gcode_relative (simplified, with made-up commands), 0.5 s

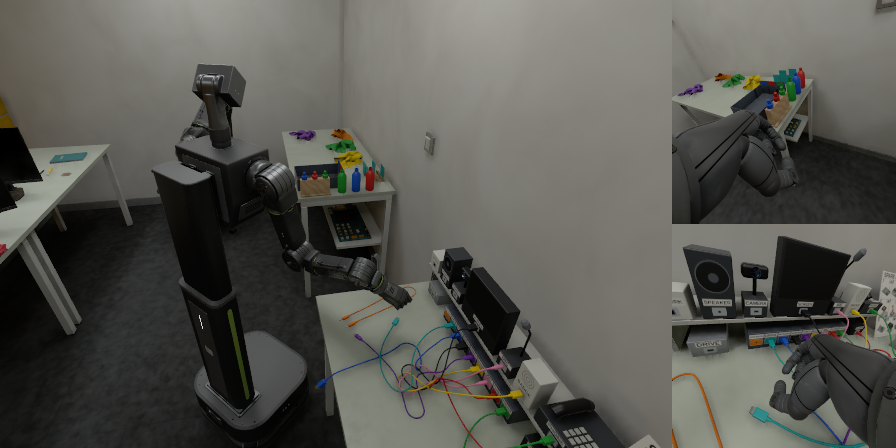R 219 -597 131, 48 5 -88, 12 -99 1, 4, tips 15 28 91, 15 52 92, 5 36 62, -8 34 56, -18 33 50. L 423 308 259, 4 -50 -86, -100 -9 1, 4, tips 15 -27 91, 15 -51 92, 6 -36 62, -8 -34 56, -18 -33 50. Base. Camera -608 -951 980, 68 51 -53, 60 -80 1

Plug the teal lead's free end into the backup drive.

T1 G91 G1 X-3.4 Y-2.5 Z-0.8 A0.1 B-0.2 C0.0 S4.1
T2 G91 G1 X-3.9 Y-2.8 Z2.4 A0.1 B-0.2 C0.0 S3.8
M100 (base) 13.8 13.8 -1.9
